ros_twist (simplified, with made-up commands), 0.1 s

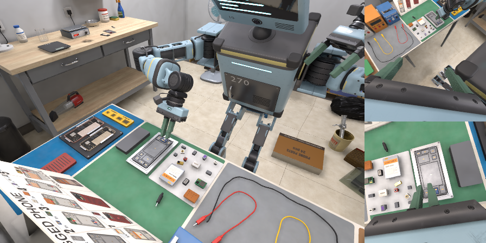R 556 -164 921, 49 -1 -87, -2 -100 0, 13. L 260 234 1189, 47 -42 -77, -76 -64 -11, 110. Base. Camera 984 209 1452, -63 -44 -64, -57 82 0

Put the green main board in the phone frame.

right_twist: {linear: {x: 0.072, y: 0.198, z: 0.001}, angular: {x: 0.00, y: -0.05, z: 0.01}}
right_gripper: {position: 0.026}
left_twist: {linear: {x: 0.000, y: 0.000, z: 0.000}, angular: {x: 0.00, y: 0.00, z: 0.00}}
left_gripper: {position: 0.110}
cmd_vel: {linear: {x: 0.000, y: 0.000}, angular: {z: 0.00}}
